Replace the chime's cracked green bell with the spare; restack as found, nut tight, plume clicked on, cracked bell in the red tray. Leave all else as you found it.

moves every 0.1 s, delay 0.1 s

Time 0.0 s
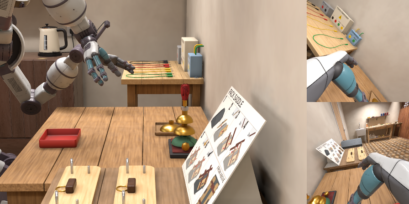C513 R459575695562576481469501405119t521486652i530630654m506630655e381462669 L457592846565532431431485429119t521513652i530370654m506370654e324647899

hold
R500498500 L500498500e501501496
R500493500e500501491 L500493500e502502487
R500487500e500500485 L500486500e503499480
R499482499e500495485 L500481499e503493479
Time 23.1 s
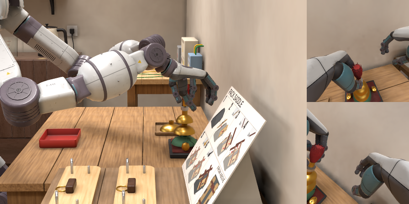C513 R542592650533594508592466522040t521527653i534588655m509588654e403578587 L528599694503591459400500492007t521461653i523422655m508446593e418586786

Lt500496500i500500499
Lt500495500
Lt501497499i501504499
Lt501492498i501510498m500500496
Lt501491497i502512497
Lt501491497i502512497
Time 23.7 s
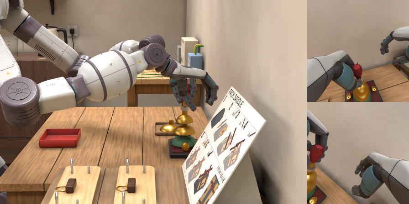C513 R542592650533594508592466522040t521527653i534588655m509588654e403578587 L528599694503591459400500492003t521457653i524422655m508445592e418586786

Lt501489497i502512497m500500496
Lm500500496
Li502512497m500500496
Lt502488496i502513496m500500496
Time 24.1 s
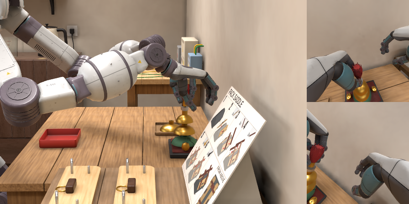C513 R542592650533594508592466522040t521527653i534588655m509588654e403578587 L528599694503591459400500492002t521457653i524423655m509445586e418586786

Lm500500496
Lm500500496
L499497499t502487496i502514496m500500496
hold
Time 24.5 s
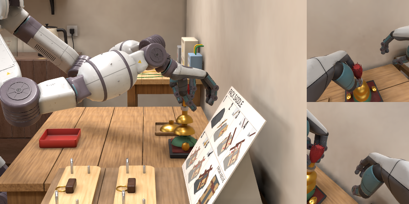C513 R542592650533594508592466522040t521527653i534588655m509588654e403578587 L528599694503591459400500492002t521457653i524424655m509445581e418586786

Lt502486495i502516495m500499498
Lt503483495i503518494
Lt503481494i503521493m500499499
Lt504479493i504523492
L500495499
L499492499
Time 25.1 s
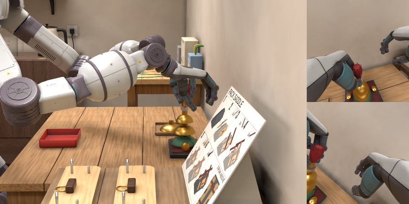C513 R542592650533594508592466522040t521527653i534588655m509588654e403578587 L528599693503591459400500492000t521455652i524425654m509444579e418586786

L499490500
L499493501
L501492500
L501491500e504494502
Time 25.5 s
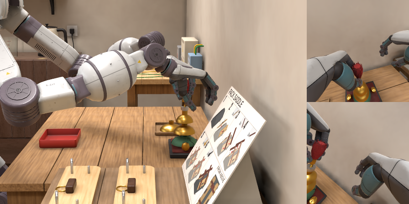C513 R542592650533594508592466522040t521527653i534588655m509588654e402578587 L528595693503591459400500492000t521455653i524426654m509444578e419584786

hold
hold
hold
L500500500
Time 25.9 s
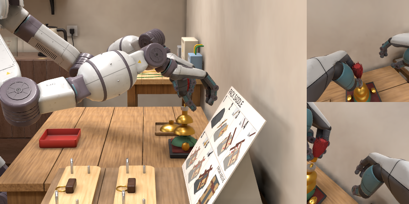C513 R542592650533594508592466522040t521527653i534588655m509588654e402578587 L528593693503591459400500492000t521455653i524426654m509444578e419583786

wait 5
L500501501
hold
hold
hold
L500495507
R500500501 L500491516
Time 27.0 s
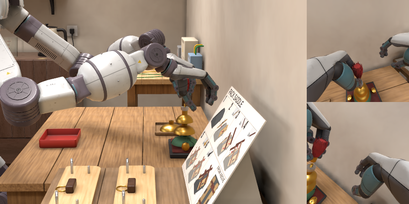C513 R542592650533594508592466522040t521527653i534588655m509588654e402578587 L528594693503591459400500492000t521455653i524426654m509444578e419583787

R498500508 L500489530500499500500
R495500517 L499491542500498500500
R491501530 L499494551500498500500e490500535
R489501541 L499497554500497500500e488500536
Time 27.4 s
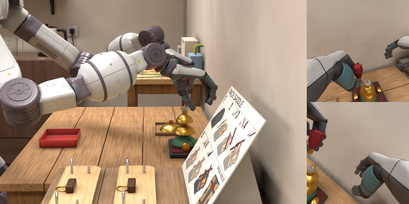C513 R541592655533594508592466522040t521527653i534588655m509588654e403581590 L528590707504591460400500490000t521455653i524426654m509444578e416583798

R487501548 L500498555500497500500e486500535
R486500549 L499498555500497501500e485500534
R487501544500504501500 L499498555500497501500e485499533
R490501536500508503500 L499499555500497500500e484498532
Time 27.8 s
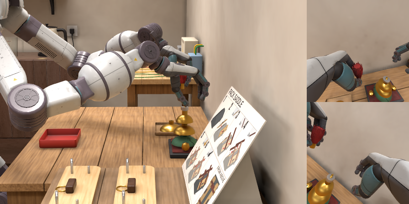C513 R535593674533594508592466521040t521527653i534588655m509588654e406588600 L527589731506591460401500486000t521455653i524426654m509444578e410583812

R494501526501512505500 L499499555500497500500e484497532
R497501517501515506500 L499498555500497500500e484496530
R498502511501516506500 L499499552500497501500e485496528
R499501508501517506500 L500498547500497500500t505480492i503520492e486495525
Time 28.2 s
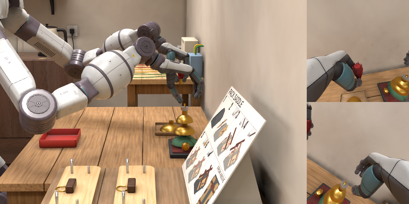C513 R532593684528596505596472506040t521527653i534588655m509588654e410592610 L527589751507591460402500482000t521455653i524426654m509444578e405582822

R499502507501517507500 L500500536500498500500
R500501506501517507500 L500499525500498500500
R500501506500517507500 L500499513
R500502506500517507500
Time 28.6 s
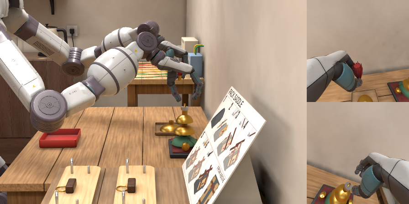C513 R531594687519598501596482479040t521527653i534588655m509588654e416594626 L526588768509591460402500478000t522455652i524426654m509444578e399581831

R501502506501517507500
R500503505501517507500e515496526
R500501505501517506500 L500500500
R500501505500517506500
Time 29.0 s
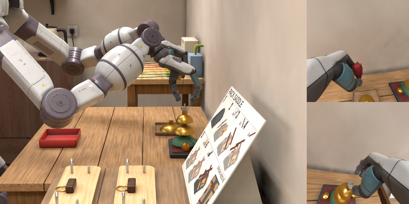C513 R531595690510599500590491458040t521527653i534588655m509588654e421594635 L526588768509591460402500478000t522455652i524426654m509444579e399581831

R500501506500515506500
R500501505500513506500
R500501503500508504500
hold
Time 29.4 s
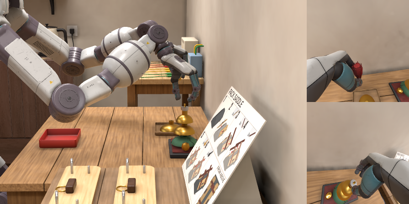C513 R530595692502600500579498439040t521527653i534588655m509588654e426592645 L526588768509591461402500478000t522455652i524426654m509444579e399581831

hold
R500500499500500500500
hold
hold
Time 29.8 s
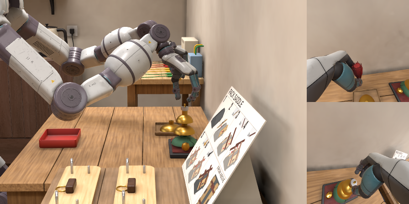C513 R530595692500600500578500437040t521527653i534588655m509588654e426591646 L526588768509591461402500478000t522455652i524426654m509444578e399581831

R500507499
R500514498
R501518497
R501517498t500502500i500498500m500498500
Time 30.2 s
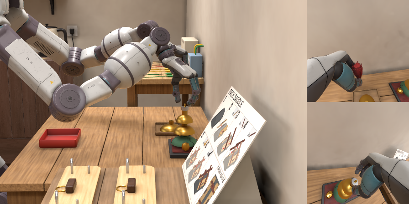C513 R530600691500600500578500437040t521527653i534588655m509588654e425593646 L526588768509591460402500478000t522455652i524426654m509444579e399581831

R500515499t500504500
R500513500501501500500t501512498i499494499m500495499 Lt503480493
R500507500t500502500i500499500m500499500
Rt500499500
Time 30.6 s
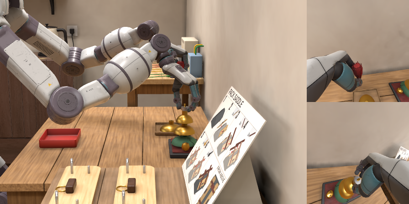C513 R531605691500600500577500436031t522534653i533585654m509585654e423595646 L526588768509591460402500478000t522455652i524426654m509444578e399581831

R500500500t499496501
Ri500497500m500497500
Rt500499500i500495500m500495500
hold
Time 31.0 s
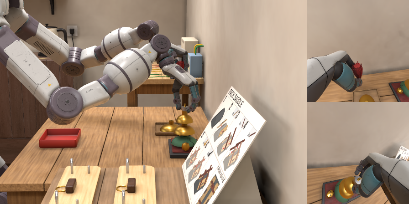C513 R531605691500600500577500436032t521530653i534583655m509583654e423595646 L526588768509591461402500478000t522455652i524426654m509444578e399581831

Ri500495500m500495500
Ri500495500m500495500
Ri500495500m500495500
Ri500495500m500495500
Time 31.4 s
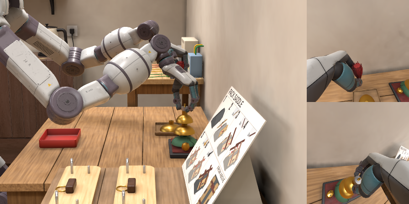C513 R531605691500600500577500436027t521530653i534578655m509578654e423595646 L526588768509591460402500478000t522455652i524426654m509444578e399581831

Rt500501500i500499500m501500500
Rt501508499i499497499m500497499
Rt502518496i498492497m499493496
Rt503527492i498487495m499488494
Rt503527491i498486495m499487494
Rt503528491i498484495m499486494
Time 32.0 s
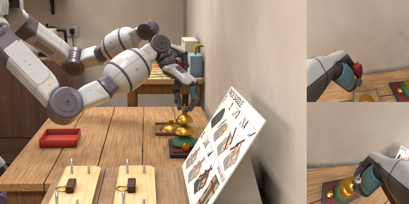C513 R531605691500600500577500436020t521535652i533576654m509575654e423595646 L526588768509591460402500478000t522455652i524426654m509444578e399581831

hold
hold
hold
hold
R500500500500477500500e494498472
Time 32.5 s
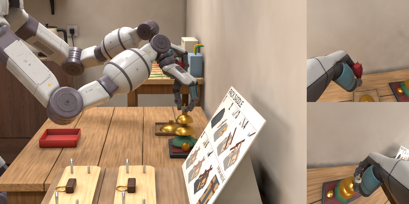C513 R531605691500600500577500436019t521536652i534575655m508574654e423595646 L526588768509591461402500478000t522455652i524426654m509444578e399581831

R500500500500453500500
R499500499500443500500
R499500499501446500500
R500500500501466500500
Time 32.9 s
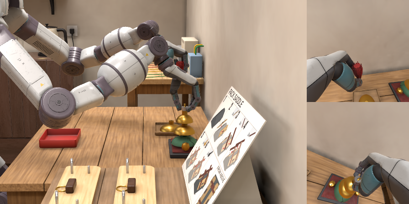C513 R531605691500600499600500494017t524537652i535575655m508574653e419593630 L526588768509591461402500478000t522455652i524426654m509444578e399580831

R500500500502487499500t499526491m500488495
hold
hold
R500500500t499520494i497488496m500491496
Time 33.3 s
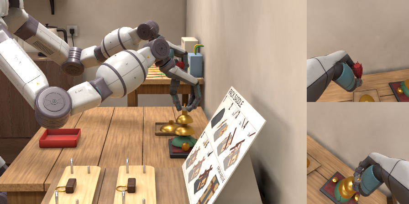C513 R531605691501600500599499514017t524537652i535575655m508574654e418591623 L526588768509591460402500478000t522455652i524426654m509444578e399580831

Rt500507499i499496499m500497499
Rt501500500i500501500m500500499
Rt500499500m500501500
Ri500501500 Lt502480493
Rt500499500m500501500
Rt500498500i500502500m500503500
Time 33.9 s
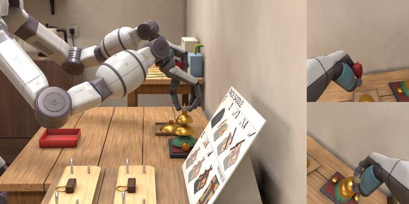C513 R531605691501600501599499514022t524534653i535578655m508575654e418591623 L526588768509591461402500478000t521455652i524426654m509444578e399580831

Rt499493500i499508499m500510500
Rt498492500i499512499m501513500
Rt498495500i499508499m501509500
Rt498499500i500503500m501503500
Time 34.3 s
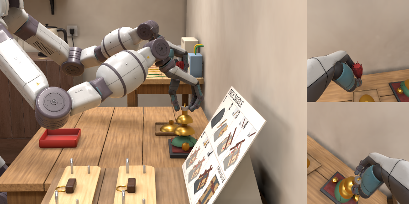C513 R531605691501600500599499514040t523527653i534588654m508587654e418592623 L526588768509591460402500478000t521455652i524426654m509444578e399580831

Rt499502500
R500500500500503501500
R500500500500523501500i500499500
R500500500499544500500e507509536
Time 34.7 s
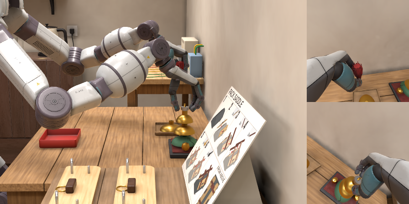C513 R531605691500600501600500509038t522529653i534587654m509587654e418592623 L526588768509591461402500478000t521455652i524426654m509444578e399580831

R500500502499555500500
R501499502499554500500
R500499502498535500500t500502500i500498500m500498500
Rt500504500i500496500m500496500
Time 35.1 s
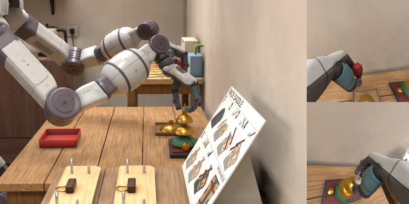C513 R531605691500600502580501440037t522529653i534587654m509587654e421595642 L526588769509591460402500478000t521455652i524426654m509444578e399580831

hold
Rt499503500i500496500m500496500
R500500500500500500500t499503500i500496500m500496500
Rt500503500i500496500m500496500
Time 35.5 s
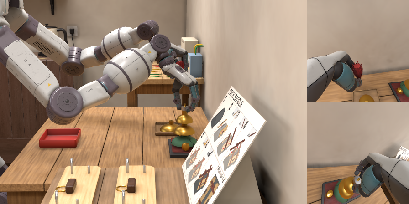C513 R530605691500600500577500437028t521533653i534581654m509582654e423595646 L526588768509591461402500478000t521455652i524426654m509444578e399580831

Rt500503500i500496500m500496500
Rt500499500i500496500m500496500
Ri500496500m500496500
Ri500501500m500496500
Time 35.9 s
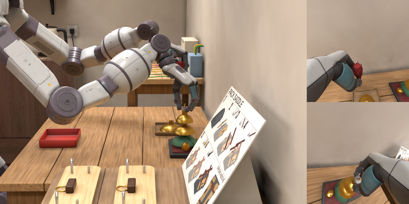C513 R530605691500600500577500437023t521534653i534578655m509578654e423595646 L526588768509591460402500478000t521455652i524426654m509444578e399581831

Rm500496500
Rt501513497i499494498m500496498
Rt502523494i498488497m500492496
Rt502519495i498490497
Rt502521494i498489497m499491496
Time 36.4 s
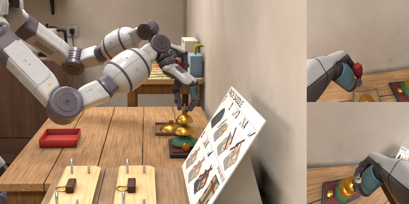C513 R530605691500600500577500437019t521536653i534576654m509575654e423595646 L526588768509591460402500478000t521455652i524426654m509444579e399581831

Rt503525492i498487496m499489495
Rt503527491i498486495m499488494
Rt504528491i498485495m500487494 Lt504481493
hold
R500500500500488500500e497499484
R500500500500466500500
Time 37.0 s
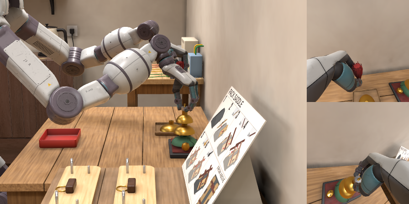C513 R530605691500600500578500438018t521537653i535575654m509575654e422595643 L526588768509591460402500478000t522456652i524426654m509444578e399580831

R500500500500449500500t503529489m499486494
R500501500501443500500t503533487i496484494m499485493
R500500500501455500500t504537485i496481493m498483492e493489457
R500500500502477499500t504538484i496480492m498482491
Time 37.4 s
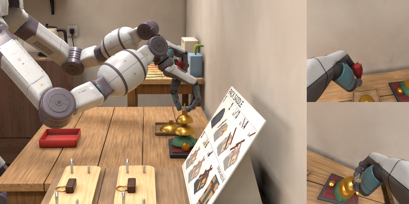C513 R530605691500600499600500494017t522537653i535575654m509575654e419593628 L526588768509591460402500478000t522456652i524426654m509444578e399580831

hold
R500500500501499500500m500483492
hold
R501500500500489500500t502531488i496483494m501486494
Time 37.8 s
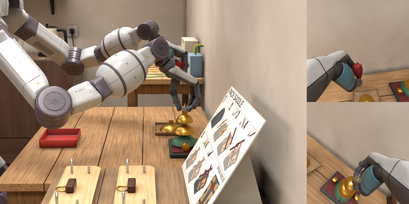C513 R530605691500600500599500515016t523538652i535575654m507574654e418591622 L526588768509591460402500478000t522456652i524426654m509444578e399581831

R501501501500468500500t500525491i496487495m500490495
R500501500500454501500t499518494i497490497m500493497
R500501500501451501500t499516496i497491498m500494498
R501501500501451501500i498490497
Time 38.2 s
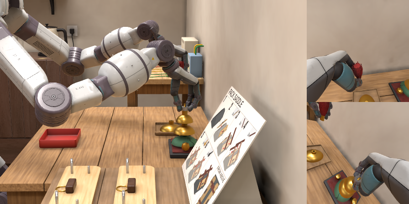C513 R530605691500600499586500551017t522538652i535576654m508575654e420586616 L526588768509591461402500478000t522456652i524426654m509444578e399581831

R500501500501452500500t499514496i498491497e523472497
R500502500501452501500e529460496
R500502499501451501500t500514496i498493498
R501502499500449501500e535468526
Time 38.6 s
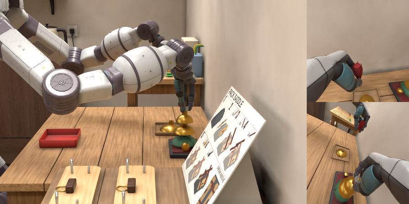C513 R531605691501600499524500597018t521537653i535575654m508575654e433570615 L526588768509591461402500478000t522456652i524426654m509444579e399580831

R501502500500447501500t500513497
R501502500499445501500m500494498
R500502500499452501500t499512497
R500502500499473501500
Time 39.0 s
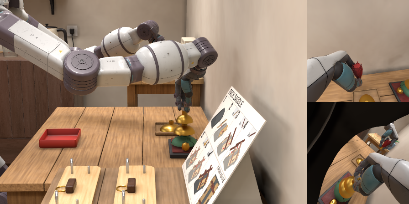C513 R531605691501600501458500591018t522537653i534576655m508575654e444560627 L526588768509591461402500478000t522456652i524426654m509444578e399581831

R500502499499491501500
hold
R500502499
Rt499507498i499495498m500497498
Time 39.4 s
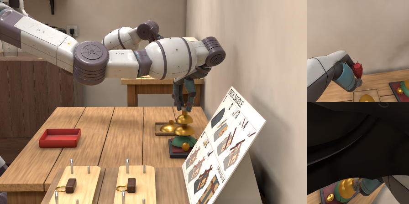C513 R530604691501600501438499578018t522537653i534576655m508575655e448556635 L526588768509591461402500478000t522456652i524426654m509444578e399581831

Rt500501500i500499500m500499500
Rt500499500i500501500m500501500
hold
R500502500t500499500i500501500m500501500
Rt500499500i500501500m500501500
Rt500496500i500504500m500504500
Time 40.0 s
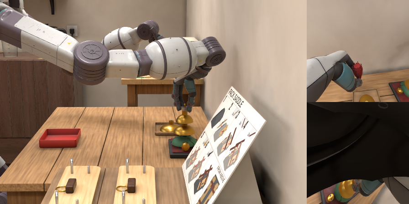C513 R531605691500600501438500578021t522535653i535577655m508577655e448556635 L526588768509591460402500478000t522456652i524426654m509444578e399581831

Rt500492500i499510500m500511500
Rt500493500i499511499m501512499
Rt500497500i499506500m501507500
Ri500501500m501501500
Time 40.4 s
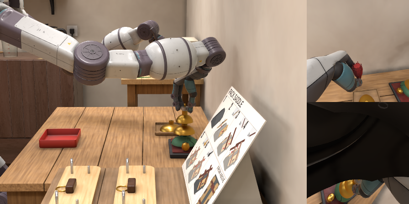C513 R531605691500600500438500578037t521529653i534586655m508586654e448556635 L526588768509591460402500478000t522456652i524426654m509444578e399581831

Rt500501500
hold
hold
R500500500500509500500
R500500500500530500500
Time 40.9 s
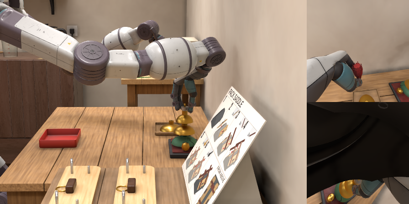C513 R531605692500600500442500581038t521529653i534587655m509587654e448556634 L526588768509591460402500478000t522456652i524426654m509444578e399581831

R499500499500548500500e469527454
R499499498500554500500
R499498500501553499500e463529459
R498500502502552499500e461544479
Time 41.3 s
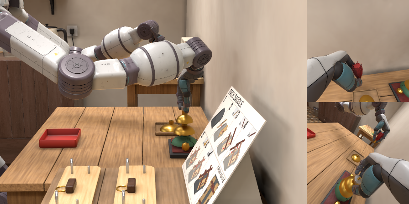C513 R531605691499600498500502600038t521529653i534587655m509587654e438564620 L526587768509591460402500478000t522456652i524426654m509444578e399580831

R499500502502552499500e460555502
R500500500501552499500e465548509
R501499499500551499500i500499500
R500499499500551498500t500503500i500496500m500496500
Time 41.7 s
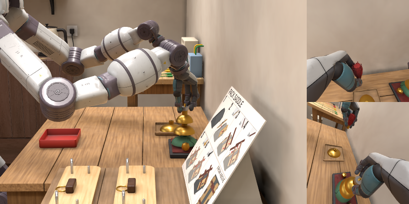C513 R530605692499600500568501573038t521529653i534587655m509587654e423583617 L526588769509591460402500478000t522456652i524426654m509444578e399580831

R500499500499552498500t500504500i500495500m500495500e487524520
R500500501499553499500t500504500i500495500m500495500
R501499502499555499500t500504500i500494500m500495500
R501498501499557499500t500504500i500494500m500495500
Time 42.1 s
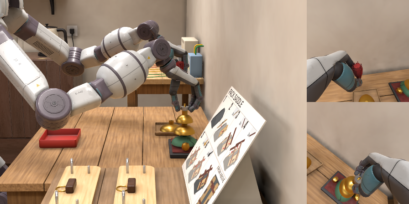C513 R531605691499600501600501496028t522533653i534581655m509581654e418595630 L526588768509591461402500478000t522456652i524426654m509444578e399581831

R500499501498558500500i500494500m500495500
R500499501498548500500t500499500i500494500m500495500
R500499501498526499500i499500500m500495500
R500500500498497500500t501505499i499498499m500497498e501497494
